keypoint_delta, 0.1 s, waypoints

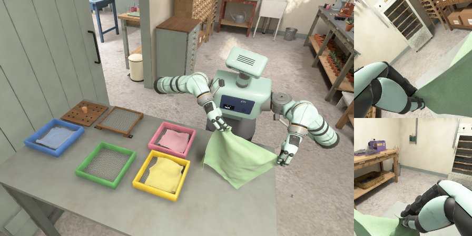R 206 509 578, 67 72 -18, -20 -7 -98, 0, tips 11 33 105, 19 39 105, 3 39 106. L 413 600 498, -14 99 -7, 34 11 93, 0, tips 12 -32 105, 16 -41 105, 2 -42 106. Base. Camera 858, 3 63 77, 100 -4 0

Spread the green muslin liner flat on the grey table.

R490508502512489500510489491t503516494i498493496m502495497 L496487502513501494513500494t503482493i501512496m501506497 B500501500
